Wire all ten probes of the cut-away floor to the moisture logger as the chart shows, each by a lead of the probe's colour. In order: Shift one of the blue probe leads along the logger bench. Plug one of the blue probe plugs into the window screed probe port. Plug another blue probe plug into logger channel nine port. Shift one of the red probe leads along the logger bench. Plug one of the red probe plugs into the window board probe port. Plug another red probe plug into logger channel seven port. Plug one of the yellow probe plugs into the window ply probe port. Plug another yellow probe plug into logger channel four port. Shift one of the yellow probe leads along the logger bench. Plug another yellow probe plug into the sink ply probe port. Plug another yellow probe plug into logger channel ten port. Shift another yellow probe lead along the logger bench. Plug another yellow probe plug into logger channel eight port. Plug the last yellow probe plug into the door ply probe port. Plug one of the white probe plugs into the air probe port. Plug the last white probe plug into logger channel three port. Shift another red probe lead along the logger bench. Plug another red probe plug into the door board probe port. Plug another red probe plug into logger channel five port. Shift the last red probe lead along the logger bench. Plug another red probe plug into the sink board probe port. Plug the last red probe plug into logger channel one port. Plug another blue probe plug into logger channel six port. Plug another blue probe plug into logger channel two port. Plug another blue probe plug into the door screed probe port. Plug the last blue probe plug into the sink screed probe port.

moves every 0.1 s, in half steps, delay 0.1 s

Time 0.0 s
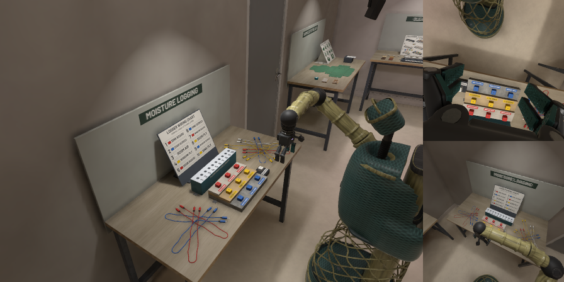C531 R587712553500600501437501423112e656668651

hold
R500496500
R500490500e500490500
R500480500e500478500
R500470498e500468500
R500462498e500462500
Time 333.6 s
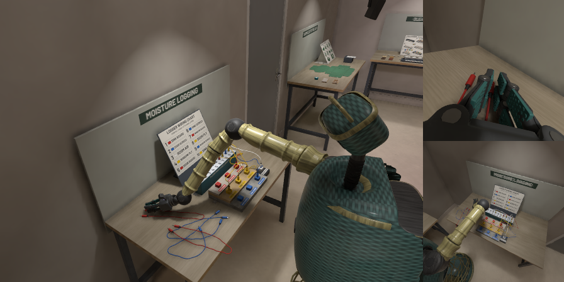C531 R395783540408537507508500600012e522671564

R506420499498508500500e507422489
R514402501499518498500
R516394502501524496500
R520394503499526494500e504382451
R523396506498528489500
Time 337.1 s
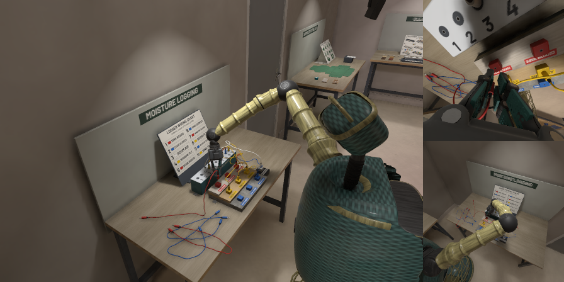C531 R496752575507592461599500516012e594634596

hold
R499506504
R500514510
R499520512
R500522510501500502500
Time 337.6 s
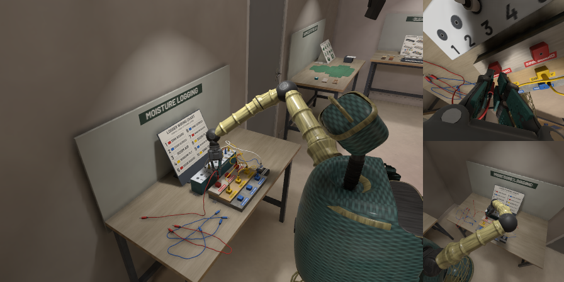C531 R496755577507592461599500516012e593636597

R499520506
R500514500
R499510498
R500510498
R500508500
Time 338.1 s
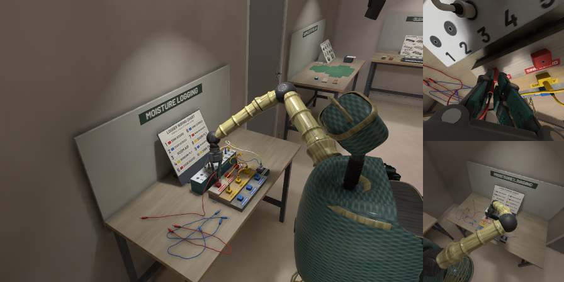C531 R495759577506592462599501516012e592638597

R500506500
hold
R500502498500500500500
hold
hold
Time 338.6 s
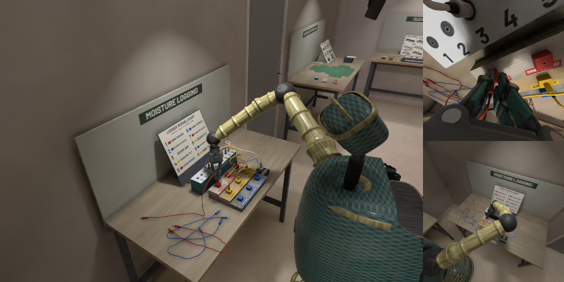C531 R496760577506592461599501516012e592639597

hold
R498504500
R498510500
R498512500
R500514500
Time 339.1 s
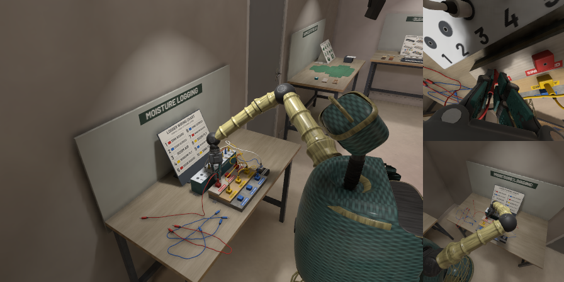C531 R496761577506592461599500517012e591640597

R500514500
R500516500
R498520500
R498522500
R500522500
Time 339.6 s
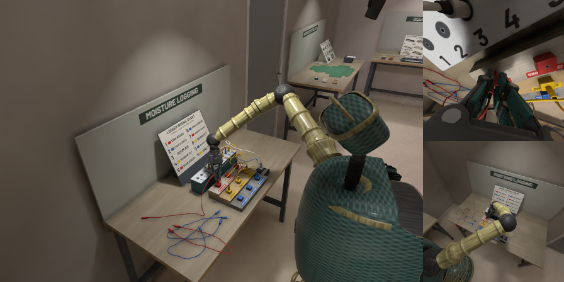C531 R495763577506592460599501517012e590641598

R500514500
hold
hold
R500504500
R500498500
R500496500
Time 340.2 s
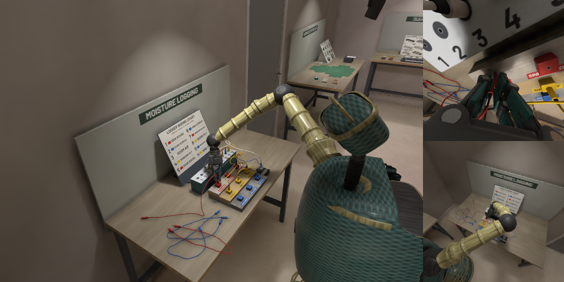C531 R495763577506592461599501516012e591641598

R502496500502500500515
hold
hold
hold
R498496500
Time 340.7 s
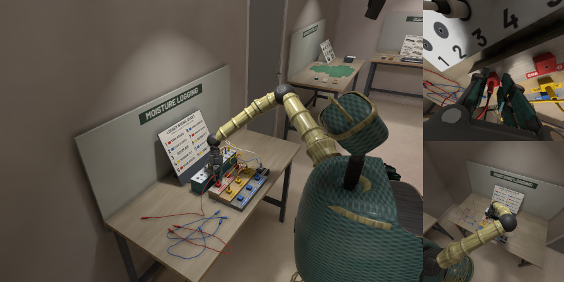C531 R496763578506592462599501516027e591640598

R495478503
R492452506502500500500
R486424505514496501500
R478406499528494505500
R466400486537492507500
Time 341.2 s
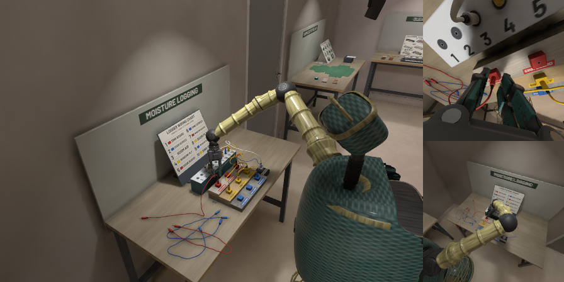C531 R493751579505595468598501518027e593630593

R459404474543490508525
R443420464545488511500e447390411
R426440455544486513500
R417458451542484512500
R412468446540482514500
